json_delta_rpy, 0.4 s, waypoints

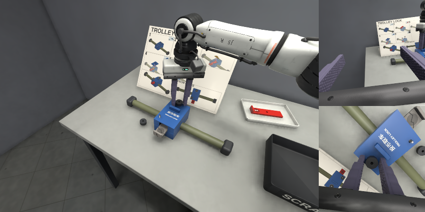R 564 -100 886, 0 0 -100, -1 100 0, 33. L 426 414 1057, 81 -58 -7, -58 -81 3, 128. Base. Camera 153 -4 1252, 73 -3 -68, -5 -100 0

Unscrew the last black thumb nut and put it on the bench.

{"right": {"position": {"x": 0.1, "y": 0.0, "z": 9.5}, "rotation": {"roll": 0.0, "pitch": 0.0, "yaw": -18.9}}, "left": {"position": {"x": 0.0, "y": 0.0, "z": -0.1}}, "base": {"forward": 0.0, "left": 0.1, "turn_left": 0.0}}
